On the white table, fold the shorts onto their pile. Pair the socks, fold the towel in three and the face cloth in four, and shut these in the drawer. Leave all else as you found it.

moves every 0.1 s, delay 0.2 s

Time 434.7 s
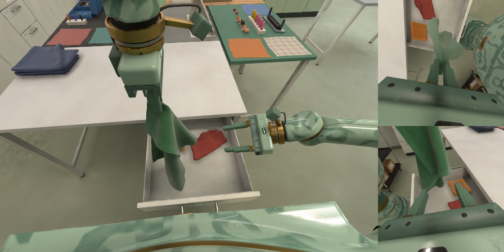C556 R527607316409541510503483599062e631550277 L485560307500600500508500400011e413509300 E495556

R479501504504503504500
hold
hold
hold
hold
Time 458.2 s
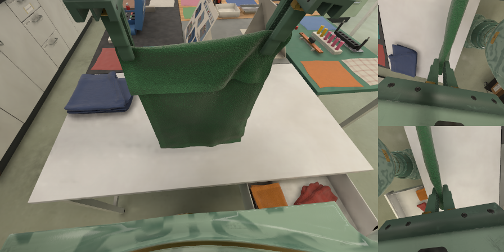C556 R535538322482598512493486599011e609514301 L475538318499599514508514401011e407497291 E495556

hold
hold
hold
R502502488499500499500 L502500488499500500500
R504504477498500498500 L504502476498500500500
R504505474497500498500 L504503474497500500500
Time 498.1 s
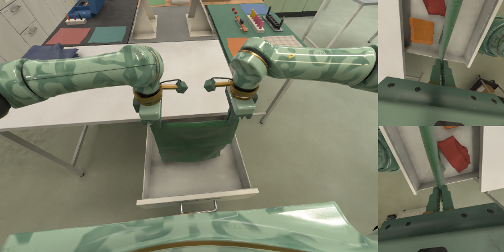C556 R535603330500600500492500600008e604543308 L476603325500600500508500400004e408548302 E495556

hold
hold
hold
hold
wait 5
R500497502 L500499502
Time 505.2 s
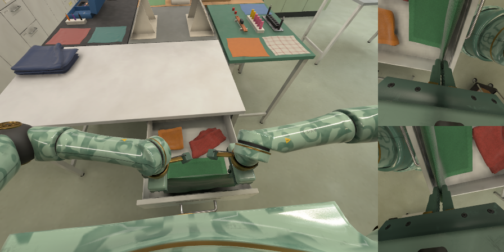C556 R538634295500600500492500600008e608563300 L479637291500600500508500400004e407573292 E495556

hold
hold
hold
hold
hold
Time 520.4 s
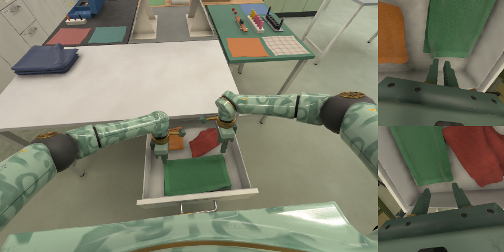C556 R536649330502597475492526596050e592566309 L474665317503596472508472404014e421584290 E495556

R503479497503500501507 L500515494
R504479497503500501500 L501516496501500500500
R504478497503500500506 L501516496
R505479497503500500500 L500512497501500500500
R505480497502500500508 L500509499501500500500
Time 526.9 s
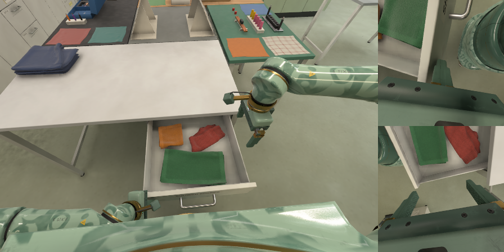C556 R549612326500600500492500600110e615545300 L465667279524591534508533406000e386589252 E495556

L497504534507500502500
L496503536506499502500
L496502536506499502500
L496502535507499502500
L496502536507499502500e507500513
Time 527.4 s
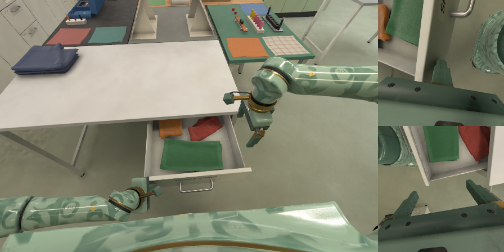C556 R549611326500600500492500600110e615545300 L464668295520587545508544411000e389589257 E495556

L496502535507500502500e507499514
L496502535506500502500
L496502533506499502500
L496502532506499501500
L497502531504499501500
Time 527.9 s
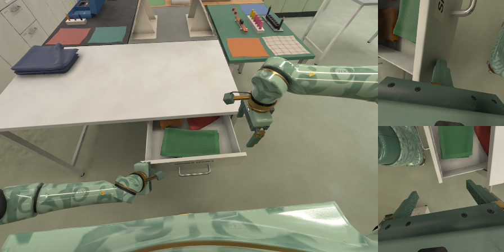C556 R549611326500600500492500600110e615545300 L462669312518582555507554416000e392589263 E495556

L497502532504499501500
L497502533504499501500
L496502533503499501500
L496502532503499501500e510497515
L496502532504500502500
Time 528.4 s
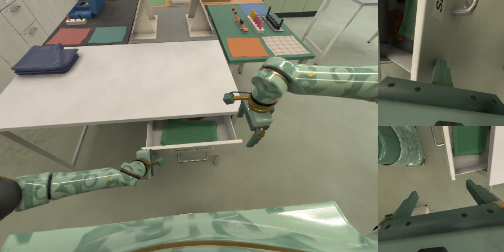C556 R549611326500600500492500600110e615545300 L461670328515577562507561421000e396590268 E495556

L497502530504500502500
L497501528503499501500
L497501527503499501500
L497501525504499501500
L497500522503499501500
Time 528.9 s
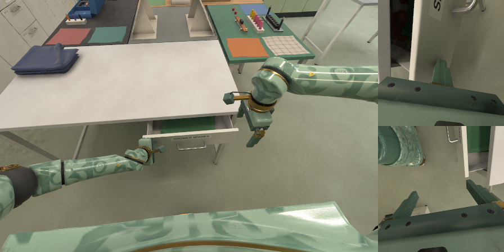C556 R549611326500600500492500600110e615545300 L459670343513574566506566425000e402589275 E495556

L498500518502500501500
L498500517
L498500516501500500500
L498500515
L498500514
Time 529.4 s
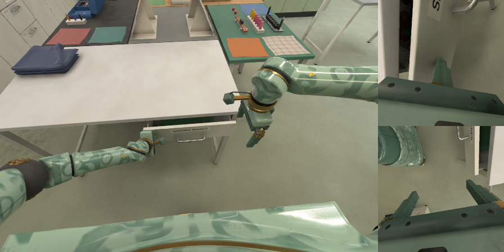C556 R549611326500600500492500600110e615545300 L458670354512571570505569428000e406589278 E495556

L498500513501499500500
L498500512
L498500511
L498500510
L498500508501500500500
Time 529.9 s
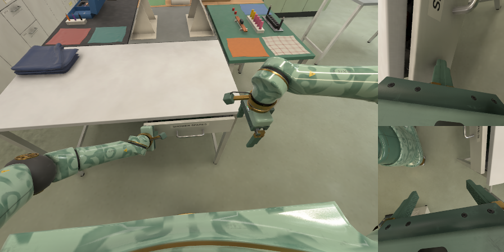C556 R549611326500600500492500600110e615545300 L458670361512570570506570429000e410589281 E495556

hold
hold
L499500502
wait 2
L498500504
L498500506
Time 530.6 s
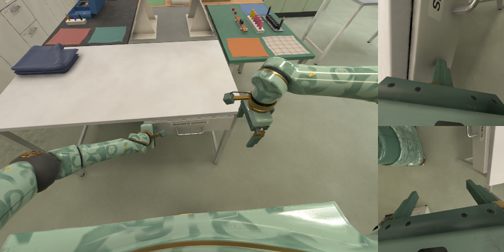C556 R549611326500600500492500600110e615545300 L457670363512570571506571430000e411589282 E495556

L498500508
L498500508
L498500507
L499500506
L499499505
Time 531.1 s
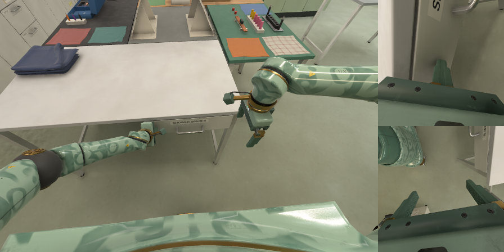C556 R549611326500600500492500600110e615545300 L457670366512569571506571430000e413588283 E495556

L499500506
hold
hold
hold
L500499496500500501510e496498501
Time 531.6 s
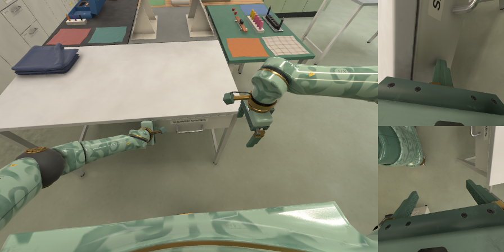C556 R549611326500600500492500600110e615545300 L457670367512570571506570429000e413588285 E495556

L501498486e489498496
L502494480500500500500
L502495473498500499520
L501491471495500500500
L501487468493499500520
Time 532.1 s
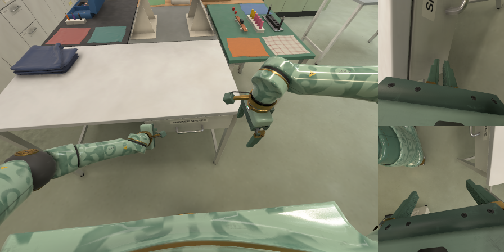C556 R549611326500600500492500600110e615545300 L457669359512571569506569428030e408587281 E495556

L500482466491499500500
L499477465490499501519
L499473467490499501500
L499473470491499500508e482481500
L499473475491500501500e485480503
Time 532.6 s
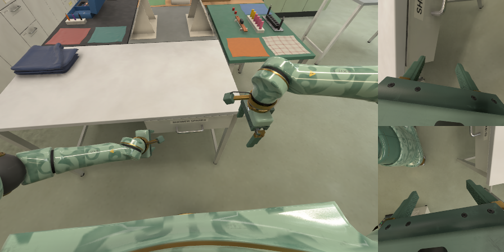C556 R549611326500600500492500600110e615545300 L457658341510581558507557418070e396581278 E495556

L499473478490500501508
L498472480490499501500
L498471481490499501508
L498471482490499501500
L498470483490499501508
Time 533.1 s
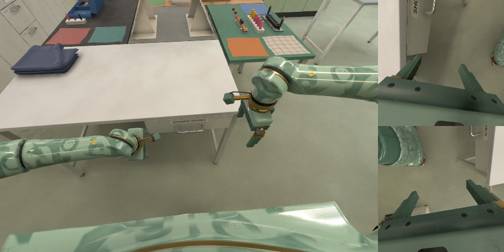C556 R549611326500600500492500600110e615545299 L456643328508590543507543410094e388571279 E495556

L497468485490499501500
L497467488490500501508
L497466490490500502500
L497467492491499502500
L499479496494499501500
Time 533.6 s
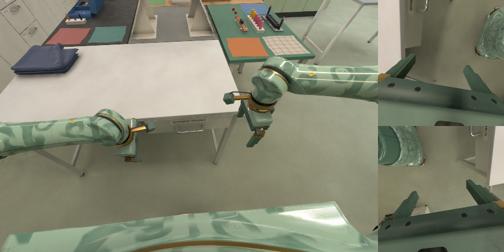C556 R549611326500600500492500600110e615545299 L455627321507596528507528404110e385562281 E495556

hold
L500499500
hold
hold
hold
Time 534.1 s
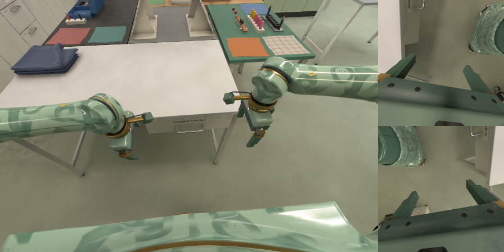C556 R549611326500600500492500600110e615545299 L455620320505598521508521403110e385556283 E495556

hold
hold
hold
hold
hold
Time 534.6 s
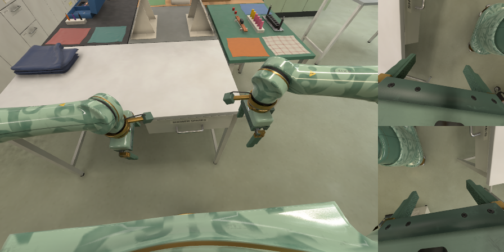C556 R549611326500600500492500600110e615545299 L455620320505598521508521403110e385556283 E495556

hold
hold
hold
hold
hold
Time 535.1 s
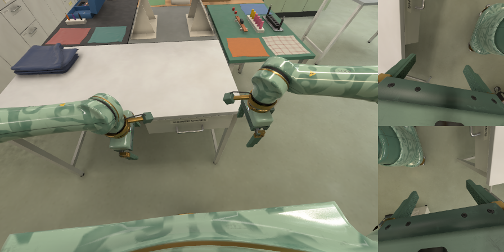C556 R549611326500600500492500600110e615545299 L455620320505598521508521403110e385556283 E495556

done
